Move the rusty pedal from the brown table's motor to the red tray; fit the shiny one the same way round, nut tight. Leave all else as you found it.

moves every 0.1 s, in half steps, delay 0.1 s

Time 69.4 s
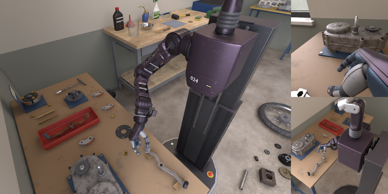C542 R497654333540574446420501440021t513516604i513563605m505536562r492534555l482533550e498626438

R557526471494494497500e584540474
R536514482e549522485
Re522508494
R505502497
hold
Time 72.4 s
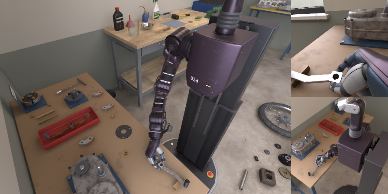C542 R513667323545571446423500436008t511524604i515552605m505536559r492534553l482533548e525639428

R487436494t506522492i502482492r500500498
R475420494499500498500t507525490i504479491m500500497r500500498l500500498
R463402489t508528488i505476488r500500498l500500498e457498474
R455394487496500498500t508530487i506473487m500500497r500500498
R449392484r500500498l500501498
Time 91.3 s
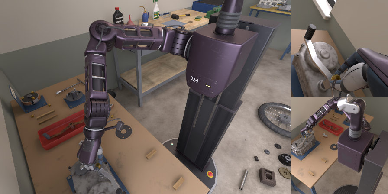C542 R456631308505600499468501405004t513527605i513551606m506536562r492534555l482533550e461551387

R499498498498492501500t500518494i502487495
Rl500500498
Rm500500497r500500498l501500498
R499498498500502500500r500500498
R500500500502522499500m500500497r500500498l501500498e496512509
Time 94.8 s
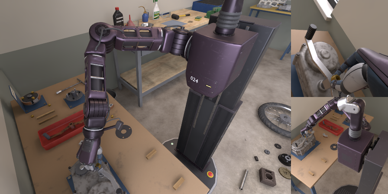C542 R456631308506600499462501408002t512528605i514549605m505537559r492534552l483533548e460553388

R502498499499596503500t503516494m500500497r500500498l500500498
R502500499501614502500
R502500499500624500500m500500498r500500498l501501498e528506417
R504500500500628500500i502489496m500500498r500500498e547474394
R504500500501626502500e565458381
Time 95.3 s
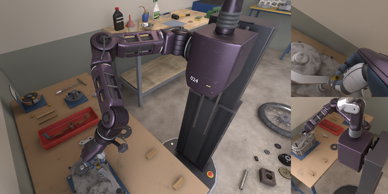C542 R456631308503600495405501470002t512528604i513548604m505537555r492534550l482533545e462559380

R504500500504628502500m500500498r500501498l500501499e576466384
R503500501503628501500e582484390
R503500501503622501500e590492396
R503498498500594500500e581496416
R504498495500552500500t502513496i501492497m500501499r500501500l500501499
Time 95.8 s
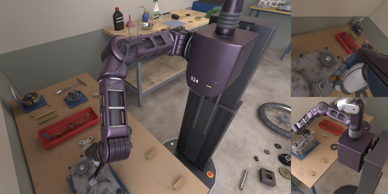C542 R456631308497600497424500565002t512528604i514548604m505537553r492534548l482535544e479552354

R502498499500480500500t501504499i501497499m500501500l500500499
R501500502500418500500t500498500i500500499m500500501r500499500l500500501e460468547
R501500502500382500500t500496500i500502500m500499501r500499500l500499501e427476582
R502498499497372499500t500496500i500503500e415494601
R502498499499372498500i500502500e419512607
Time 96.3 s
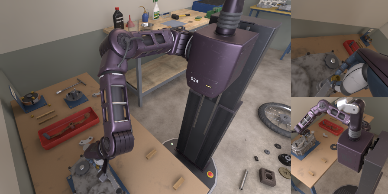C542 R456631308498600496405500531006t512526604i513551605m505537554r492534548l482535544e478548356

R504498500499370498500t500498500i500501500e422530620
R504498500497370499500e431540624
R502498499497372499500t500506500i499498501m500500509r500500508l501498506e448534614
R500498500498374501500t500505500
R502498499500380500500t500505500i500497500l500499505
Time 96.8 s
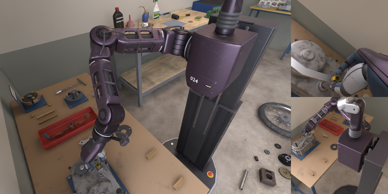C542 R456631308504600497426501433006t512526604i513552605m505536558r492534551l482533547e462554381

R502496499497408499500t500501500i500498500
R498496497496440500500t500506498i501493498m500500499r499500500
R497496499496472500500t500512496i502488496m500500497r500500497l500500498e499498505
R499498498498492501500t500514495l501500498
R502500499500522500500t501515495i502489496m500500497e494520513
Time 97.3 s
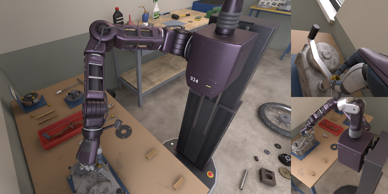C542 R456631308505600499474500404003t513527604i513549605m505537561r492534554l482533549e461551387

R502498499502552499500t501515495m500500497r500500498l501501498e491538512
R500498500500572500500t501513496i501491497r500500498
R500498500498590501500t502511496i501492497m500500497r500500498l500500498
R502498499499606503500t501513496i501491497r500500498l500500498
R502498499501620502500t501514495i502489496m500500498r500500498e524504426
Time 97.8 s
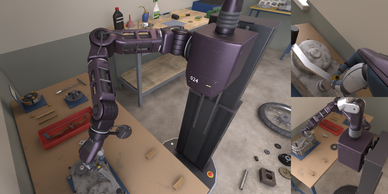C542 R456631308504600497430501428003t513528604i513549605m505537557r492534551l483533546e460558388

R503500498500626500500t501515495m500500498r500500498l500500498e539484401
R504500500501626502500t502515495m500500498r500500498l500501498e559462382
R503498501501628502500m500500498e571462380
R503498501503628501500t504515495m500501498r499501499e579474386
R503500501503628501500t504514495e590488392
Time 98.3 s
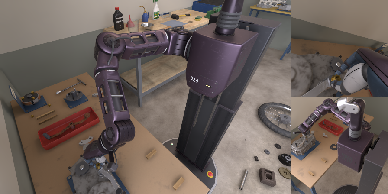C542 R456631308499600495403500523002t511528604i514549605m505537554r492534548l482534543e470554366

R503498498502606499500t502507498i501495498m500501500e586492410
R503498498500574500500t499500500i500501500m500499501r501499500e567500436
R503498498498538501500t499497500i500502500m500499501
Rt499495500i499503500
hold
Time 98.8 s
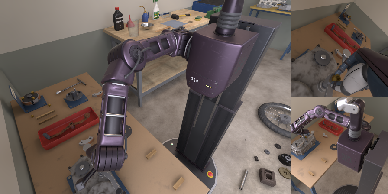C542 R456631308496600497437500577005t511526604i514551605m505537554r492534548l482534543e486553348

R502498499t500498500i500502500
Ri500501500m500500501r500500501l500500501
Rt501500500i500502500m500499504l500498502
R503498501r499501504l500499504
Rr499500504
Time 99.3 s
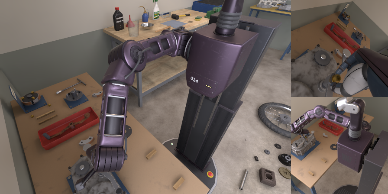C542 R456631307496600497437500577009t511523604i513554605m505536556r493534549l482533544e486553347

R503498501500474500500m500500502r499499503l500500502
R501500502500434500500m500500502r500499503l500500501e472466535
R502500503502400499500r500500502l500500501e444468563
R502498503500386500500m500500502e421490588
R503498501500382500500m500500502r500500501l500500501e422500597
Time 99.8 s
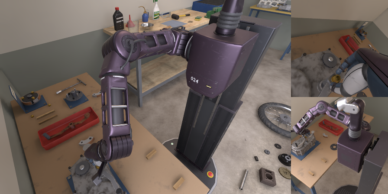C542 R456631308498600496409500542009t512523604i513555605m505536559r492533554l482533548e481548353

R502500499497382499500r500500501l500500501e423520605
R503498498499382498500m500500502l500500501e426538615
R502498499497384499500r500501501l500500501
R499498503498384501500m500501501e455532601
R501500502498384501500t501500500l501500501e469522585
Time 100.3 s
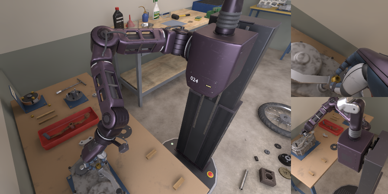C542 R456631307503600496414501449009t512523604i513555605m506536562r492534555l482533549e464553377

R501500502500396500500t501504500i500496500e479520563
R500500500499418498500
R502500499499434498500i500496500e502480503
R501500497498442501500t500503500i500495500
R498496497498458501500t500501500i500498500
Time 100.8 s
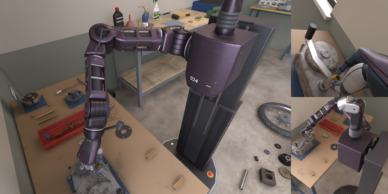C542 R456631308505600499470501405005t513526604i513552605m506537562r492534556l482533550e460554389

R499498498498478501500t500507498i501493498m500500499r500500498l500500499
Rt501513495i502489495m500500497l500500498
Rt501512496i502490496r500500497
R503498501502514499500t501513496i502490496m500500497l501500498e499502505
R503498501502534499500m500500497r500500498l501500498e496512509
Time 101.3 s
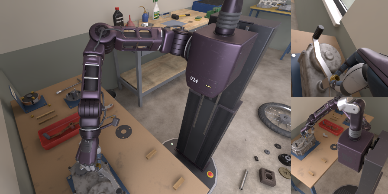C542 R456631308505600499484500401003t513527604i514548604m506537559r492534553l482533548e460554388

R503500501500552500500i501489496r500500498e494524513
R503498501498560501500t502513496m500500497r500500498l500500498
R503498501498578501500t503514496i502488496r500500498l500500498
R502498499500596500500i502487495m500500498r500500498
R503500498500608500500t502513496m500500498r500500498l500500498
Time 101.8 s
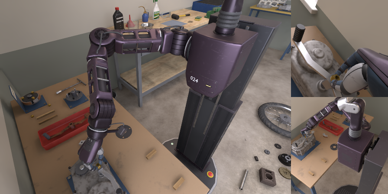C542 R456631308505600497439500421002t513528604i514549605m506537556r492534550l483533545e459558390

R503500498501610502500m500500498r500501498e524502426
R504500500501612502500e536482407
R504500500503614501500e551462394
R504500500503612501500e566454387
R504500500503612501500t503514495m500501499r499501499l500501500e575460394
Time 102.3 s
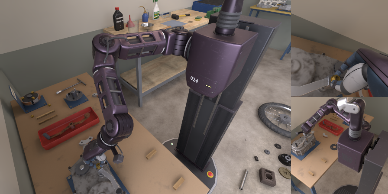C542 R456631308501600495400501499002t512528604i513548605m506537554r492535548l482533544e465557372

R504500500501612502500e575484403
R504500500500608500500e579494410
R503498498500586500500e570500426
R504498495500550500500t502511497i501491497r500501499e551500452
R503498498500486500500t501504499i501496499e509484495
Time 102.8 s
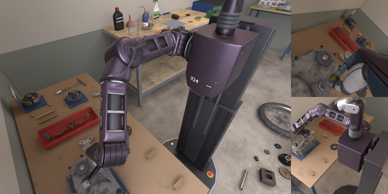C542 R456631308496600497431500573003t512528604i513549605m506538553r491535548l482534543e483552350

R502500499500424500500t500499500i500501500r500499500e465468544
R501500502499384498500t500496500i500502500r500499500e430476578
R502498499499374498500t500496500i500503500e419492596
R502498499499374498500e421506606
R503498498497372499500e421534618
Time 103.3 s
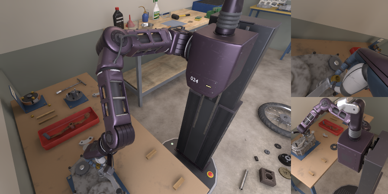C542 R456631308500600495401500512008t512524604i513552605m506538553r491535548l482534543e475548360

R504498500498372501500i500502500m500499504r500500502l500499502e430542622
R501498502498372501500t500504500i500496500m499499510r500499508l500499507e447536615
R499500503500374500500i500496500
R503502501499378498500t500504500
R501498497497406499500t500504500i499500500m500500502
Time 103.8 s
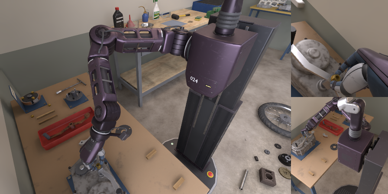C542 R456631308504600498440501420005t513526604i513552606m505537562r491534555l482533550e461554385

R499496498496438500500t500503499i501494498l501500500e500488507
R499496498498470501500t500507498i501490497m500500498r500500498l501500498
Rt501509497i502490497m500500497
R502500499502520499500t501511497i502490497r500500497e495518507
R503500501502550499500t500507498i501495499m500500497l500500498e491534517
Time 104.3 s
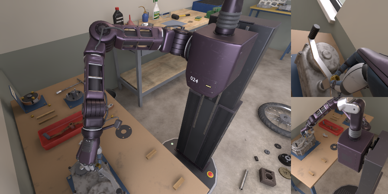C542 R456631308505600499474500404003t513527604i514549605m505537560r492534554l482533549e461552387

R503500501500572500500r500500498
R500500500498586501500t502508498i501493498m500500497r500500498l500500498
R502500499498606501500t502509497i501491496r500500498l501500498
R502500499498618501500t502511497i501490496m500500497r500500498e521508430
R504500500501626502500t502513496i501489496r500500498l500501498e537488402
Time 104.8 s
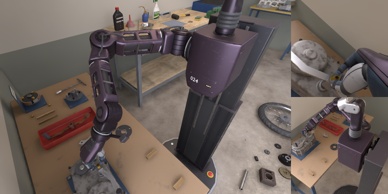C542 R456631308504600496419501442003t513527604i514549605m505537557r492534551l482533546e460559386

R504500500503626501500t503515495i502488496m500500498r500500498e556462386
R504500500503628501500m500500498r500501498l500500498e572462377
R504500500501628502500i502487495l500501498e579472386
R504500500503628501500m500501498r500501499e588488393
R503500498502610499500r500501499e585496408
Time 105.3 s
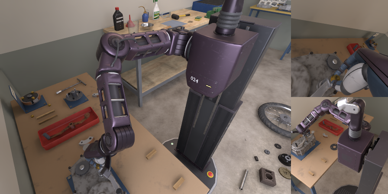C542 R456631308498600495409500541002t512528604i514548605m505537554r492535548l482534543e473553361

R505498497500576500500e567500433
R503498498498516501500t501507498i501494498
R502500499500446500500t500499500i500499500m500499501r500499501e482472524
R503500501500396500500t500497500i500501500e442472564
R502500499499376498500t500495500i500503500e418490594
